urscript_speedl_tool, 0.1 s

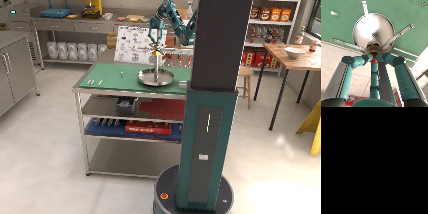R -7 463 1689, 1 100 1, 97 -1 -24, 11, tips 0 -14 151, 11 6 150, -12 7 151. Base. Camera 1558, 2 49 87, 100 -4 0

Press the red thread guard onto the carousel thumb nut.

speedl(in_tool([0.000, 0.005, 0.020, 0.00, 0.00, 0.00]), a=5)
rq_move(255)
set_thumb([0.000, 0.000, 0.000])
set_index([0.000, 0.000, 0.000])
set_middle([0.000, 0.000, 0.000])
set_base([0.000, 0.000, 0.00])
